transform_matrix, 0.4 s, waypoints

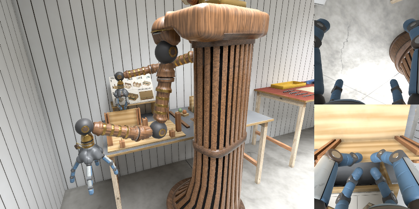R 727 239 211, 2 1 -100, 93 36 2, 33, tips 0 -27 179, 26 0 178, 0 26 179, -26 0 178. L 160 721 78, 0 0 -100, 89 -45 0, 195, tips 0 110 179, 110 0 179, 0 -110 179, -110 0 179. Base. Camera -666 903 683, 76 -58 -30, -62 -78 -7
right matrix: -0.361 0.932 0.020 0.727 0.933 0.360 0.011 0.239 0.003 0.023 -1.000 0.211; gripper: 0.033; thumb: 0.000 -0.027 0.179; index: 0.026 0.000 0.178; middle: 0.000 0.026 0.179; ring: -0.026 0.000 0.178
left matrix: 0.453 0.891 0.000 0.160 0.891 -0.453 0.001 0.721 0.000 -0.001 -1.000 0.078; gripper: 0.195; thumb: 0.000 0.110 0.179; index: 0.110 0.000 0.179; middle: 0.000 -0.110 0.179; ring: -0.110 0.000 0.179
base: 0.000 0.000 0.000

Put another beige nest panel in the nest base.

right matrix: -0.367 0.930 0.014 0.722 0.930 0.367 0.000 0.226 -0.005 0.013 -1.000 0.238; thumb: 0.000 -0.027 0.178; middle: 0.000 0.027 0.178
left matrix: 0.453 0.891 0.000 0.160 0.891 -0.453 0.002 0.721 0.001 -0.001 -1.000 0.078
